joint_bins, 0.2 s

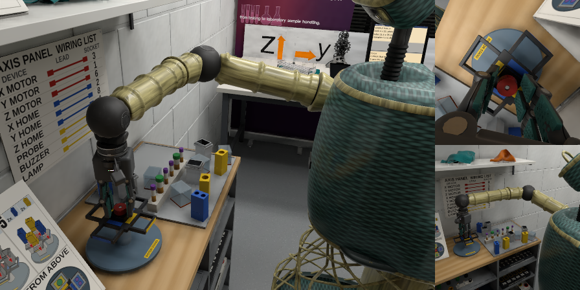R joints 102 -5 89 81 -78 -90 -23, 643 336 133, 0 0 -100, 95 33 0, 38. Torso joints 492. Camera 276 907 653, 20 -86 -48, -97 -24 3

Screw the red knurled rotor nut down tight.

124 128 133 128 123 124 50 87 128
